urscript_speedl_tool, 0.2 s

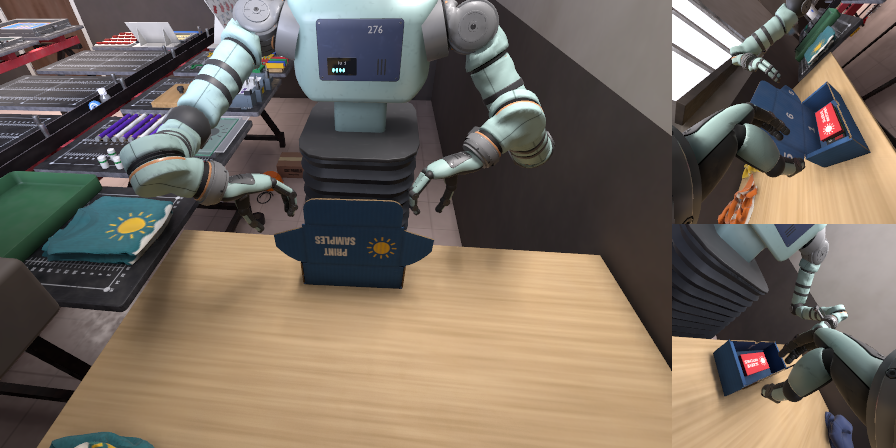R -119 386 478, 29 96 3, 84 -27 47, 44, tips 13 11 105, 18 68 105, 3 68 105. L 157 400 517, -22 96 -17, 93 26 27, 39, tips 13 -15 104, 17 -65 105, 3 -67 105. Base. Camera 562, -2 64 76, 100 3 0

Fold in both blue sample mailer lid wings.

speedl(in_tool([0.000, 0.000, 0.000, 0.00, 0.00, 0.00]), a=5) # right
rq_move(114) # right
set_thumb([0.000, 0.000, 0.000]) # right
set_index([0.000, 0.000, 0.000]) # right
set_middle([0.000, 0.000, 0.000]) # right
speedl(in_tool([-0.034, 0.013, -0.017, 0.15, 0.12, 0.67]), a=5) # left
rq_move(117) # left
set_thumb([0.000, 0.017, 0.002]) # left
set_index([0.005, -0.014, 0.002]) # left
set_middle([0.000, -0.006, 0.001]) # left
set_base([0.000, 0.000, 0.00])
